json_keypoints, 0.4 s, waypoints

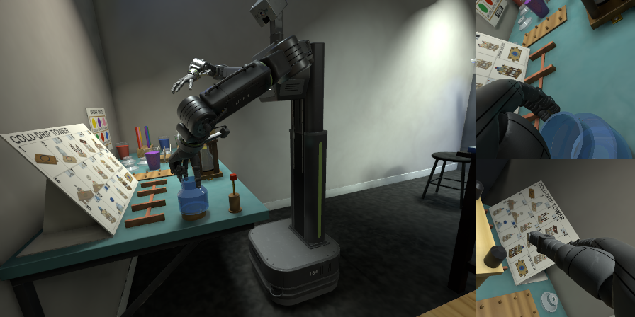R 486 -137 1102, 16 13 -98, 76 62 21, 36, tips 64 65 77, 21 109 93, 4 118 95, -13 99 97, -32 93 80. L 545 419 841, 0 0 -100, -42 91 0, 68, tips 12 1 104, 20 -80 105, 5 -80 105, -8 -34 55, -18 -33 50. Base. Camera 569 1002 1032, -27 -93 -24, -95 29 -7
{"right": {"points": [466.3, -153.3, 1219.1, 464.8, -154.7, 1095.9, 507.2, -120.0, 1107.7], "thumb": [64.0, 64.8, 77.1], "index": [21.2, 108.7, 93.4], "middle": [4.1, 118.1, 95.1], "ring": [-13.4, 98.5, 97.4], "little": [-32.3, 92.7, 80.4]}, "left": {"points": [544.9, 418.7, 961.0, 526.4, 458.9, 841.0, 563.3, 378.5, 841.0], "thumb": [12.4, 1.3, 104.3], "index": [20.3, -79.7, 105.2], "middle": [5.0, -79.7, 105.3], "ring": [-8.0, -33.8, 55.3], "little": [-17.8, -32.9, 49.8]}, "base": [0.0, 0.0, 0.000]}

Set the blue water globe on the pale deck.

{"right": {"points": [466.5, -153.2, 1219.5, 448.2, -168.3, 1091.6, 524.3, -106.0, 1112.9], "thumb": [14.4, -10.3, 103.8], "index": [20.2, 89.7, 104.4], "middle": [5.7, 89.7, 105.2], "ring": [-8.4, 33.6, 56.4], "little": [-18.1, 32.2, 51.2]}, "left": {"points": [545.0, 418.8, 960.9, 526.5, 458.8, 840.9, 563.3, 378.5, 840.9], "thumb": [12.4, 1.2, 104.4], "index": [20.2, -79.6, 104.8], "middle": [5.0, -79.9, 105.3], "ring": [-8.0, -34.1, 54.5], "little": [-17.8, -33.0, 49.5]}, "base": [0.0, 0.2, 0.000]}
